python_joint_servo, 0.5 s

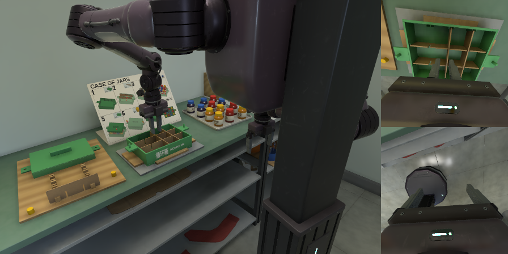R joints -32 -3 5 117 -2 -85 -4, 286 -246 804, 0 0 -100, 0 -100 0, 110. L joints 90 29 -118 88 -62 1 -20, 496 149 906, 1 0 -100, 18 -98 0, 22. Torso joints 830. Base. Camera -378 443 1349, 80 -42 -43, -48 -88 -4
right.servo_j([-0.560, -0.050, 0.086, 2.042, -0.027, -1.480, -0.072])
right.gripper.move(0.110)
left.servo_j([1.577, 0.503, -2.058, 1.534, -1.081, 0.015, -0.352])
left.gripper.move(0.022)
torso.move(0.830)
base.move(0.000, 0.000, 0.000)

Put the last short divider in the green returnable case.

right.servo_j([-0.560, -0.050, 0.085, 2.045, -0.027, -1.482, -0.072])
left.servo_j([1.632, 0.729, -2.052, 1.696, -1.127, -0.013, -0.138])
left.gripper.move(0.025)
torso.move(0.829)
